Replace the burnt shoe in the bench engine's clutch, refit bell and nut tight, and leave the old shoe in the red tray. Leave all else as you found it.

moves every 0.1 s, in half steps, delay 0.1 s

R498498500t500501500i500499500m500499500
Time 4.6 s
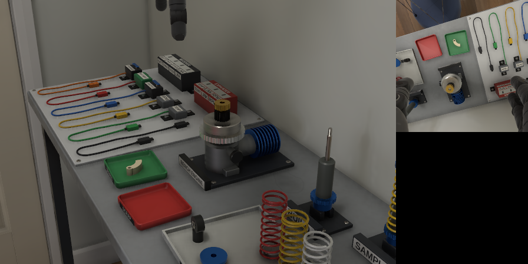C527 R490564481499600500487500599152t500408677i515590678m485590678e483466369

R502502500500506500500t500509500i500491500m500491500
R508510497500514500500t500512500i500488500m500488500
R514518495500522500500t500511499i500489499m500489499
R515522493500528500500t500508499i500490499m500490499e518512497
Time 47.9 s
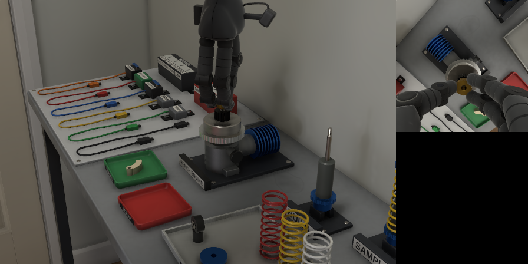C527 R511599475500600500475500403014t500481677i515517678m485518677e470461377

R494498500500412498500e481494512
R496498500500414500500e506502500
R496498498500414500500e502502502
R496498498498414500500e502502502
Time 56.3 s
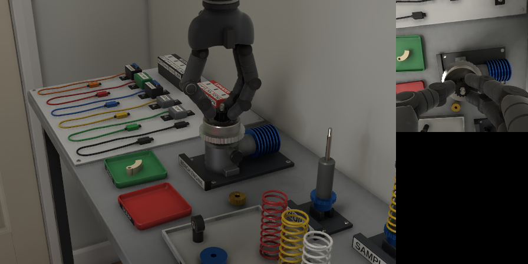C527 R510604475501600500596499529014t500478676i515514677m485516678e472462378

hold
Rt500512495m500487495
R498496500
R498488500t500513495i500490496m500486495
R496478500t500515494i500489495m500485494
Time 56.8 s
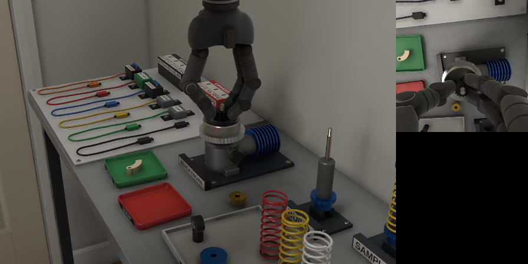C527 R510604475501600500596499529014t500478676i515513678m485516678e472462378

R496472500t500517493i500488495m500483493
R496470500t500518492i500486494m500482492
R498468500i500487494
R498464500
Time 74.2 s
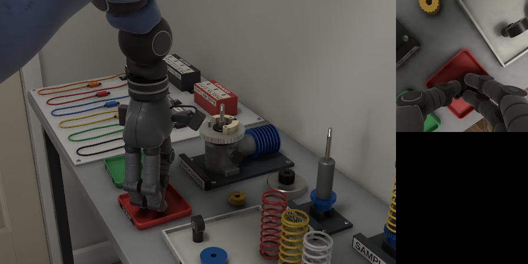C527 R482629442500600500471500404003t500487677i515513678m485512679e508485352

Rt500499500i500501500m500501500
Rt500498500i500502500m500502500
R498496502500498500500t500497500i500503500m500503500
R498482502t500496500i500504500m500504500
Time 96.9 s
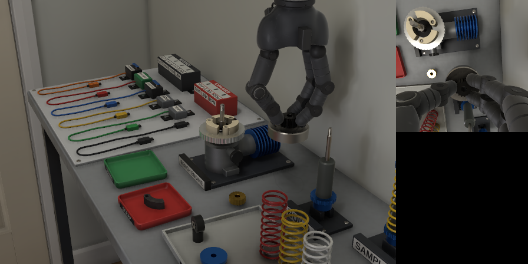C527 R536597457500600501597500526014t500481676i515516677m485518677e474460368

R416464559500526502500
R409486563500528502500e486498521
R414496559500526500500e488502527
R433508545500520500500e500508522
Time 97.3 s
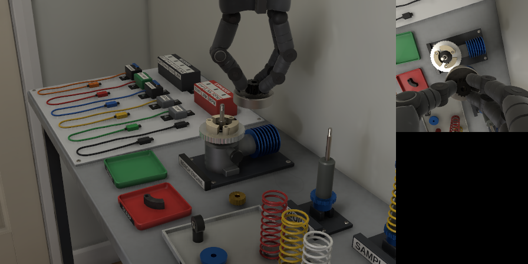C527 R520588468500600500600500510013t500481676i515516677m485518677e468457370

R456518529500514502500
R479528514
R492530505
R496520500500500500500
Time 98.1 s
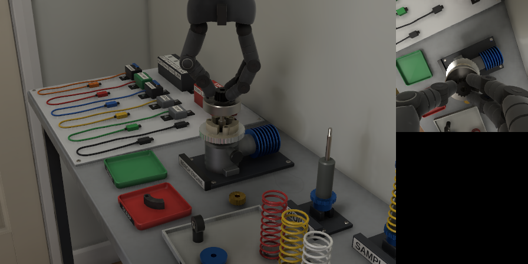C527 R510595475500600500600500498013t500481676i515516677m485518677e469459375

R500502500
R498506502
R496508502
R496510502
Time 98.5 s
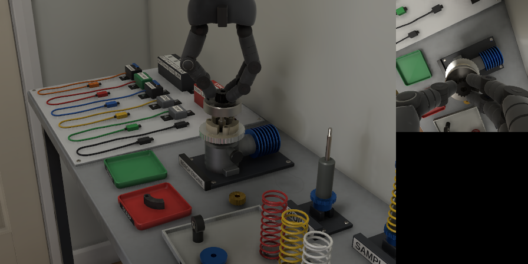C527 R510596475500600500600500499013t500481676i515516677m485518677e470460376

R498510502
R498508500
R498508500
R498508500
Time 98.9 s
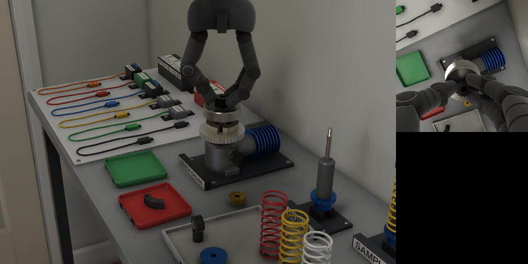C527 R510598475500600500600500499013t500481676i515516677m485518677e471461377

R498508500
R498508500
R498508500
R498508502
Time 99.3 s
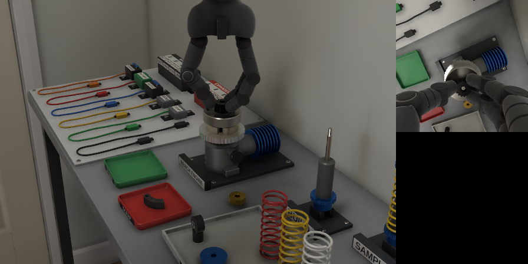C527 R510601475500600500600500499013t500481676i515516677m485518677e472462377

R498508502
R498508500
R498510500
Ri500487495
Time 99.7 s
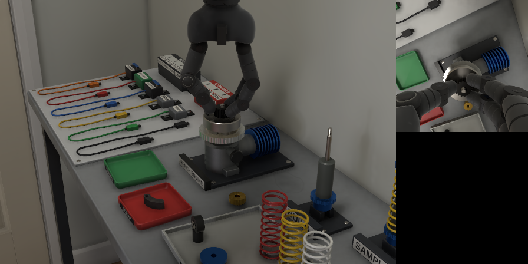C527 R510603475500600500600500499013t500481676i515516677m485518677e473463378

hold
R498498500
hold
hold
hold
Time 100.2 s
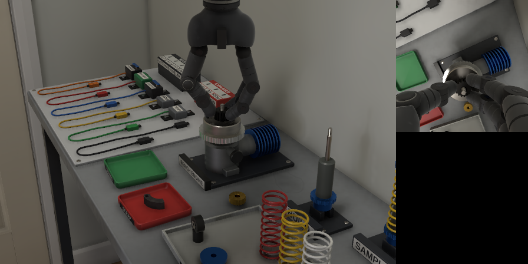C527 R510604475500600500600500499013t500481676i515516677m485518677e473463378

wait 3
R498500500t500513495i500491497m500488496
Rt500504499i500497499m500497499
R498500500500498500500t500499500i500501500m500501500
R498498500t500498500i500502500m500502500
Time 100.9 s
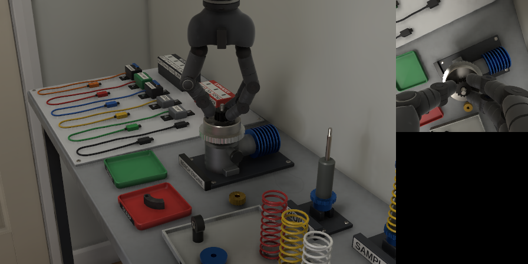C527 R510604475500600500600500499015t500480676i515516677m485518677e473463378

R498484500t500497500i500503500m500503500
R498468500t500496500i500505500m500504500
R498450498t500488500i500514500m500512500
R499442492500498500500t500490500m500510500
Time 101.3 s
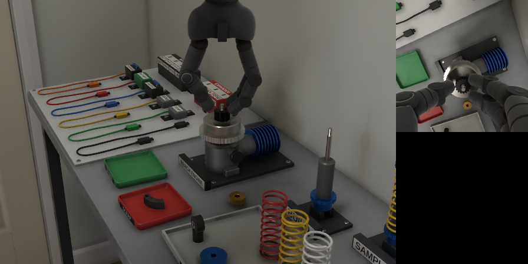C527 R510600475500600500600500499024t500475676i515521677m485523678e472462377

R502452474500490500500
R506474451500482500500
R512488425500470500500
R515498407500462500500i500500501
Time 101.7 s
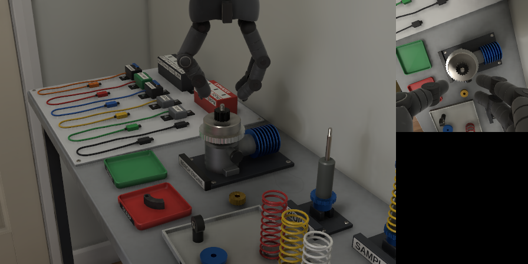C527 R511592467500600500600500509042t500467676i515532677m485531678e468457370

R513510409500464500500
R510528421498468500500e491488467
R508552443498476498500
R506570467498486498500
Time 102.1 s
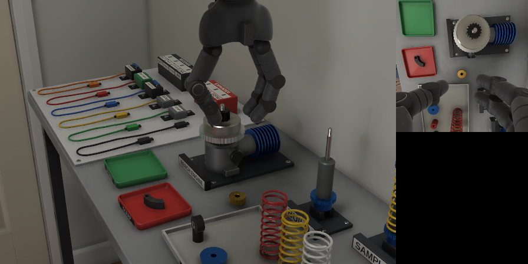C527 R514597449500600501594500534043t500467676i515532678m485532678e465453359

R501582486498494500500
R500582496
R498562500
R496540502
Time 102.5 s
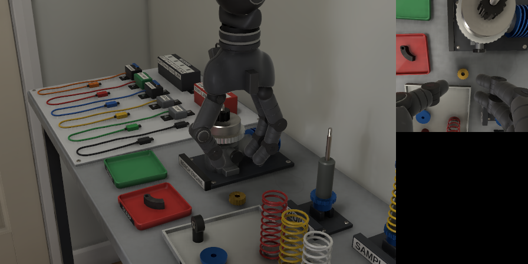C527 R515612446500600500592500538043t500467676i515532678m485532678e472457362

R496516502
hold
hold
hold
hold
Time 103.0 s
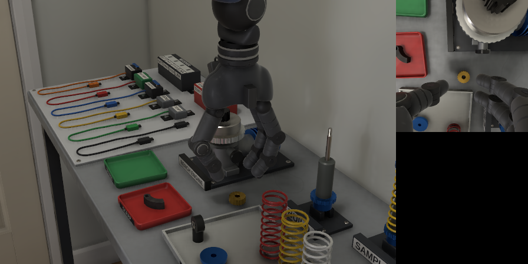C527 R515617446500600500592500538043t500467676i515532678m485532678e475459365

hold
R498498502
hold
R498498502
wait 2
R498514502t500504501i500494500m500496501
R500530504e517514519
R500540504t500505500m500496500e522520522
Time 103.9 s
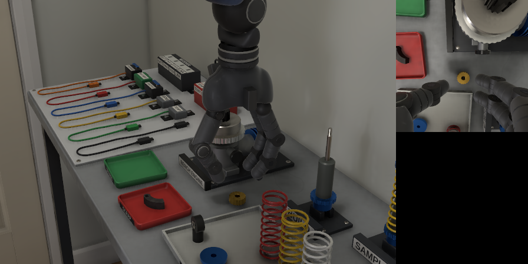C527 R515620446500600500592500538039t500469677i515529678m485530678e476460365

R500540502t500504499i500497499m500497499e521520518
R498540500t500510497i500492498m500492498e523522516
R498530500t500501500i500499500m500498500e519518513
R498516502i500502501e513510507
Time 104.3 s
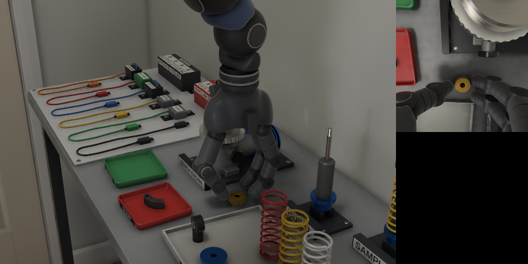C527 R515628446500600500592500538024t500476675i515522677m485524677e480464369

Re506506504
Ri500502500
hold
R498498500t500504500i500495500m500496500
Rt500505500
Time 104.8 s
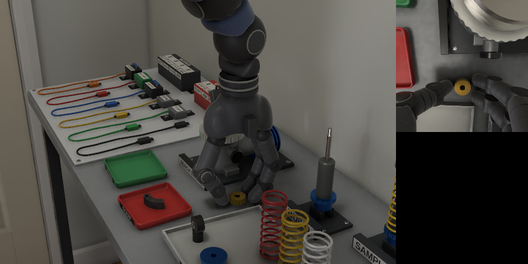C527 R515630446500600500592500538029t500473676i515526678m485525678e481465370

Ri500495500m500496500
Rt500505500i500495500m500496500
Rt500505500i500495500m500496500
Rt500505500i500495500m500496500
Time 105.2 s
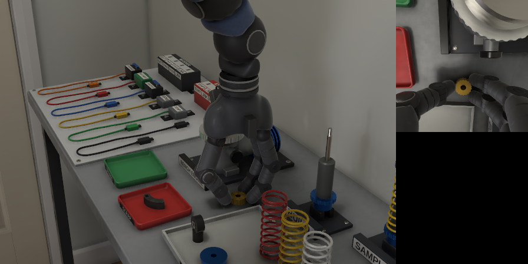C527 R515630446500600500592500538019t500478676i515520678m485520678e481465370

Rt500502499i500498499m500499499
Rt500506497i500495497m500496498
Rt500510495i500492496m500492497
Rt500511495i500491497
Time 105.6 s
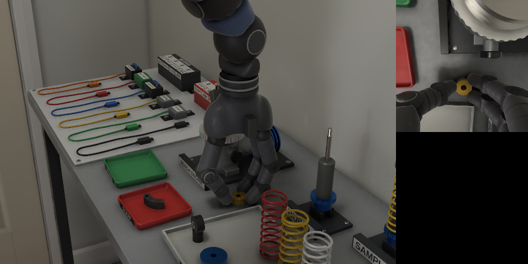C527 R515630446500600500592500538016t500480677i515518678m485519678e481465370

R498496502t500510496m500492497
R498482502
R498464500
R498438500
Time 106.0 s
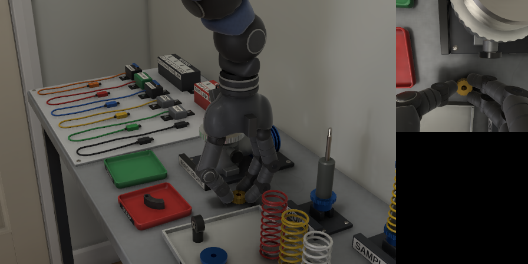C527 R515629446500600500592500538014t500481676i515517678m485519677e480465370

R498418500
R498406500e457462467
R496404502e454464471
R495404512500500500500e456470477
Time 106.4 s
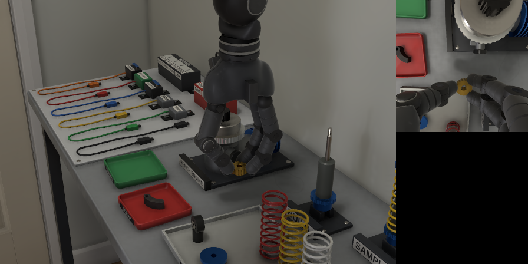C527 R515613446500600500592500538014t500481676i515517678m485519677e473458363

R494412527500502500500e465478491
R490430553500506500500e477492516
R484452577500508500500
R481476596498510500500
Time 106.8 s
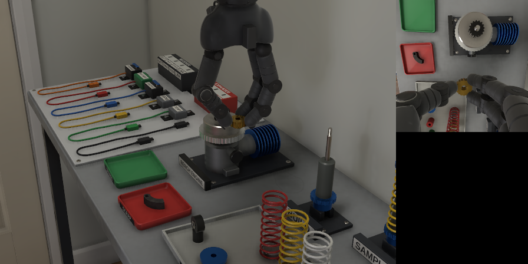C527 R514595452500600501593499536014t500481676i515517678m485519677e464452361

R479492598500510500500
R482502580500508500500
R486504555502506500500
R492514529
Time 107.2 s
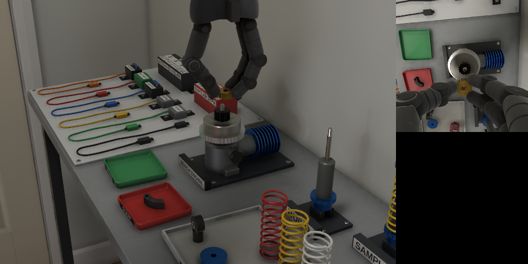C527 R511592471500600499595500530014t500481676i515517678m485519677e464456373

R497520510
R498514502
hold
hold
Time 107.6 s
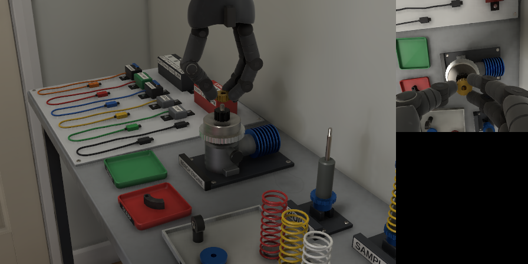C527 R510596475500600500596500529014t500481676i515517678m485519677e466458377

hold
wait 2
R498498498
hold
hold
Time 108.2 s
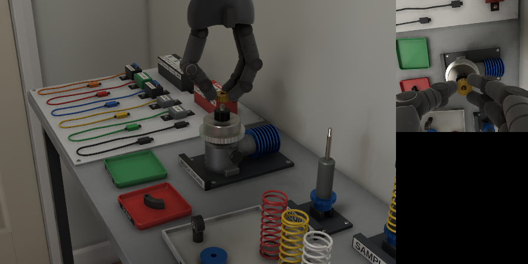C527 R510596475500600500596500529014t500481676i515517678m485519677e466458376

R498498500
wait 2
R498502500
R496508500
R496510500
R496510500
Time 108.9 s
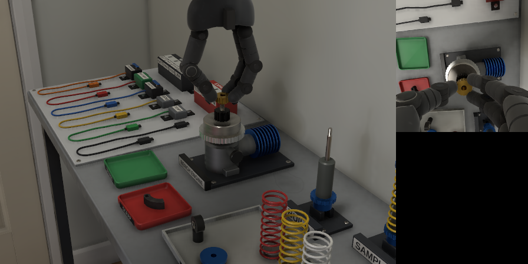C527 R510597474500600500596500529014t500481676i515517678m485519677e467458377

R498510500
R498506500498500500500
hold
R498498500500500500500
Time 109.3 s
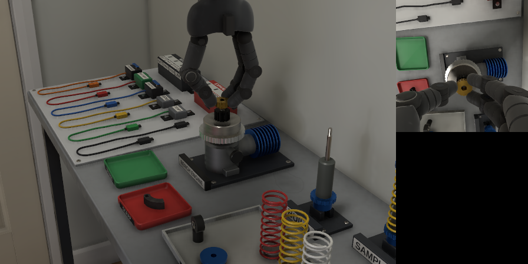C527 R510599474500600500596500529014t500482676i515517678m485518677e467459378

hold
hold
hold
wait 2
R496498500500532500500
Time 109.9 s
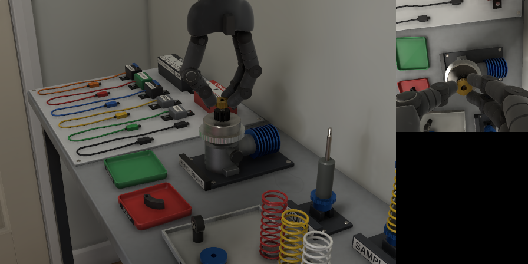C527 R510599474500600500596500529014t500481676i515517678m485518677e467459377

R496498502500566500500
R498498502500590500500
R498498502500600500500
R498498502500606500500
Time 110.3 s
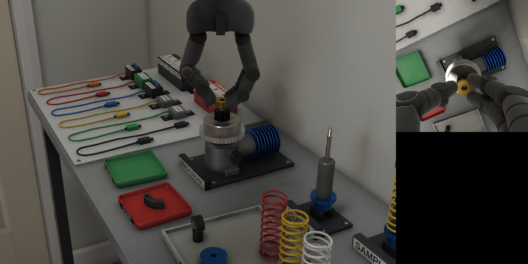C527 R510599475500600500599500488014t500482676i515517678m485519677e473462375

R498498502500608500500
R498500502500608500500e549532488
R498498502500606500500
R498498502500608500500
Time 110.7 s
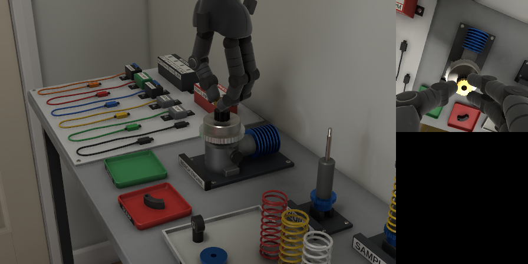C527 R510599475500600500569500428014t500482676i515517678m485519677e484468372

R498500502500606500500e547536490
R500498500500608500500
R500498500500608500500e542536493
R498500500500606500500
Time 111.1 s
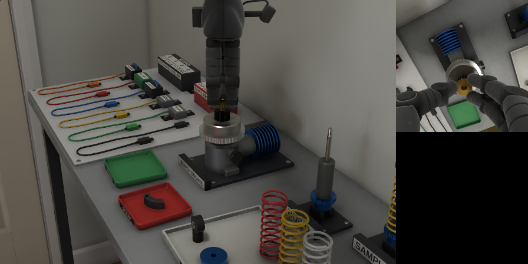C527 R511599475500600500487500401014t500481676i515517678m485518677e493475369

R498498500500604500500
R498498500500602500500e538536495
R498498498500602500500
R498500498500600500500e532534498
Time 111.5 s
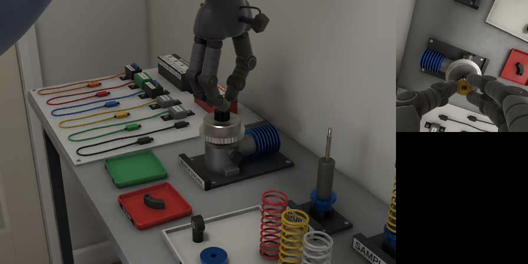C527 R511599475500600500421500438014t500481676i515517678m485518677e502482367

R498498500500592500500
R498498500500574500500
R498500500500544500500
hold
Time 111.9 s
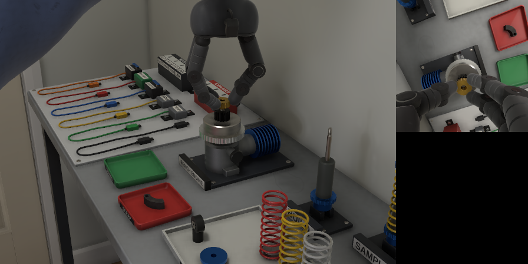C527 R511599475500600500400500500014t500481676i515517678m485518677e508489366

hold
Rt500509497m500493498
Rt500504499i500496499m500497499
R498498502500498500500t500499500i500501500m500501500
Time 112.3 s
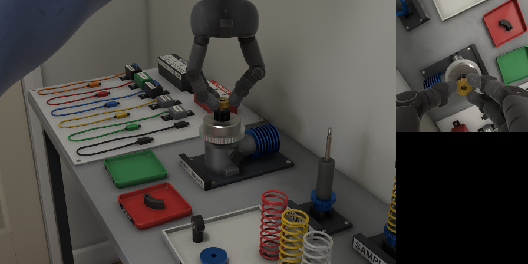C527 R511599474500600500400500506014t500481676i515517678m485518677e508489366

Rt500499500i500502500m500502500
R498500500500494500500t500497500i500503500m500503500
R496500502500468500500t500496500i500504500m500504500e490490503
R496498502500438500500t500495500i500507500m500506500
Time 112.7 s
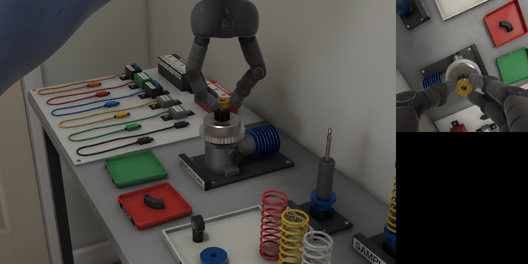C527 R511599474500600500400500502020t500478676i515520678m485521677e508489366

R496498502500416500500t500496500m500504500
R496498502500404500500t500497500e472472506
R496498502500400500500i500501500m500501501
R496498502500398498500
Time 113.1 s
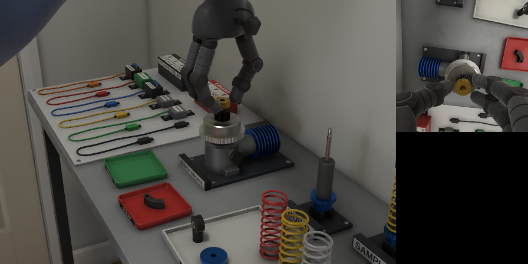C527 R511599475500600500419499442030t500473676i515526678m485525677e503484367

R496500502500396500500e467468509
R496500502500394500500
R496498500500394500500
R496498500500392500500
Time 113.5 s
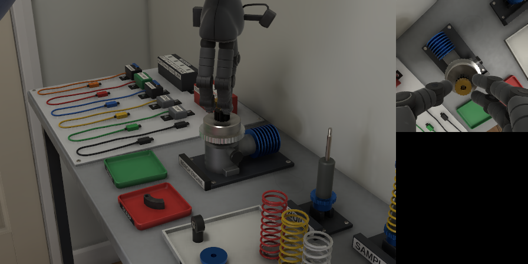C527 R510599475500600499483499402030t500473676i515526678m485526678e495476369

R496498500500394500500e459468511
R496500500500392500500
R496498500502392500500
R496498500502392500500
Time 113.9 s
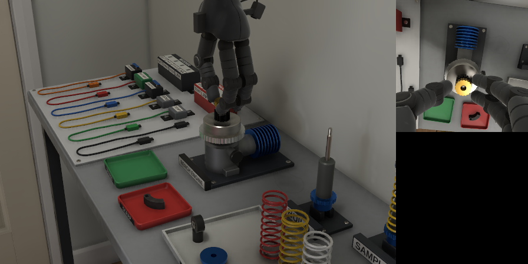C527 R510600475500600499558499419030t500473676i515526678m485526678e486469372

R498498498500394500500
R498500498500394500500e452474522
R498500500500396500500
R498498498500408500500
